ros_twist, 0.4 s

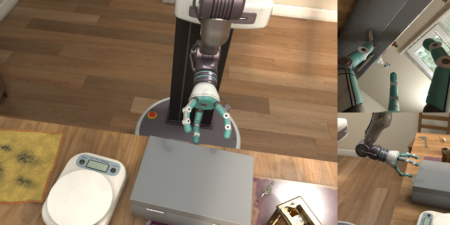R 484 17 113, 95 4 -30, 29 21 94, 84, tips 0 -44 123, 50 29 124, -39 22 123. Camera 949 -30 703, -66 -5 -75, -13 99 5

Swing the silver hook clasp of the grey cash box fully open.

twist: {linear: {x: 0.025, y: -0.008, z: -0.005}, angular: {x: 0.24, y: -0.03, z: -0.08}}
gripper: {position: 0.085}
thumb: {thumb_x: 0.000, thumb_y: 0.000, thumb_z: 0.000}
index: {index_x: 0.000, index_y: 0.000, index_z: 0.000}
middle: {middle_x: 0.000, middle_y: 0.000, middle_z: 0.000}
